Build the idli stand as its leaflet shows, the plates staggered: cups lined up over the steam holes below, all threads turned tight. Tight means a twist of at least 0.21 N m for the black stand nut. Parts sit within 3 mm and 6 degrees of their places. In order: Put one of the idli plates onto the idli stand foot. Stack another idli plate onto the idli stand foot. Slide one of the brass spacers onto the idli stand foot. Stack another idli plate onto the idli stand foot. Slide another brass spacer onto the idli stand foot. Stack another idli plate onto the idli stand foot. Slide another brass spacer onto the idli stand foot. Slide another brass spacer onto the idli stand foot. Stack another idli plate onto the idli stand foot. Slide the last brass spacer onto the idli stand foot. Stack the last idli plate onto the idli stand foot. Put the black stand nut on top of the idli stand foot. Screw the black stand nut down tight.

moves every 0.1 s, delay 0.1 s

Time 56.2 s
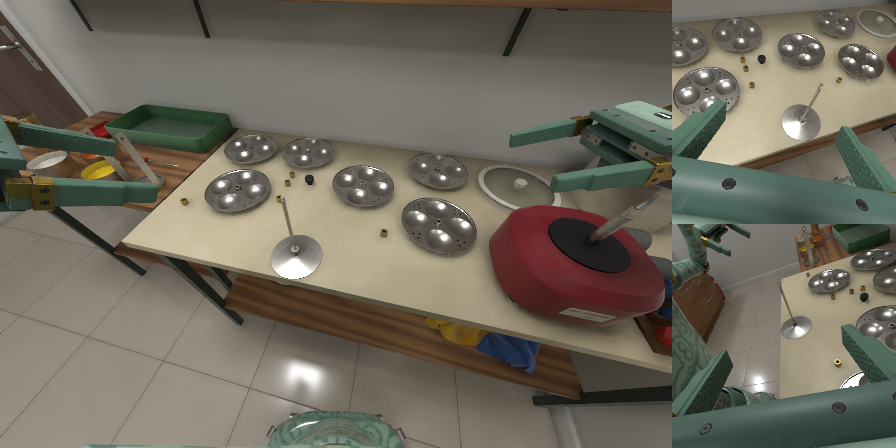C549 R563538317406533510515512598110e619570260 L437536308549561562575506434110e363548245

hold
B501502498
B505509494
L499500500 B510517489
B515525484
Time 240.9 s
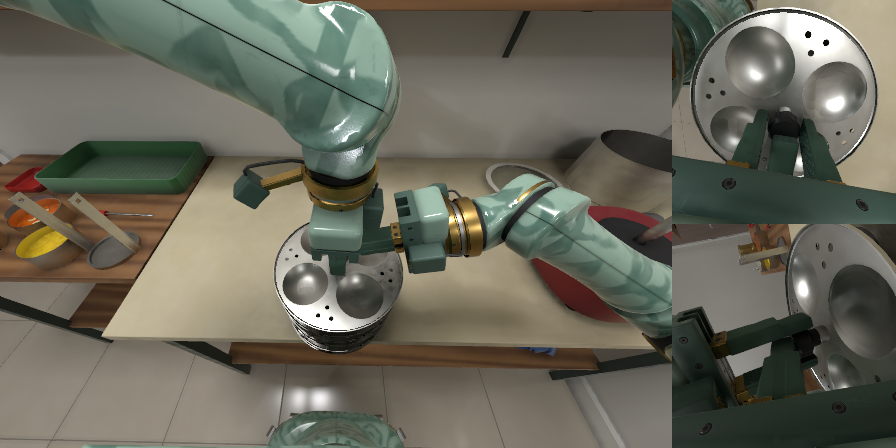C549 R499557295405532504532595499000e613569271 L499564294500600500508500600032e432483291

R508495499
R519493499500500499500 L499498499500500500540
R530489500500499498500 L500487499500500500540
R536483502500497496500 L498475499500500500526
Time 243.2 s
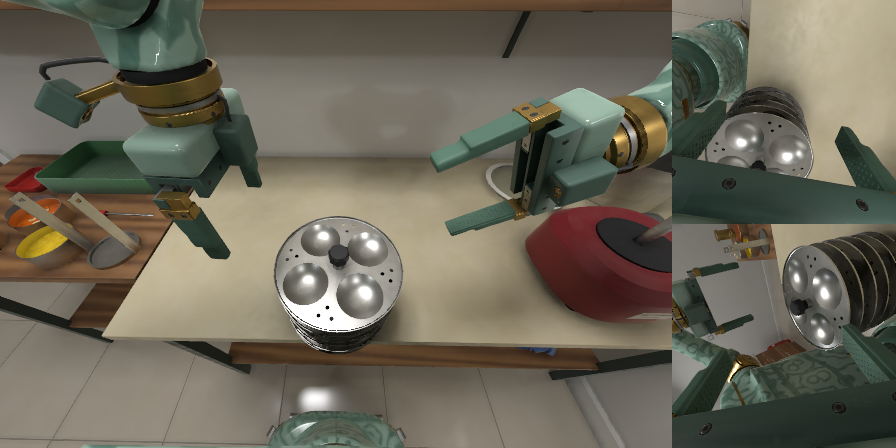C549 R529539299412547492546589504110e627548263 L467548300500600500509500600110e399483277

done
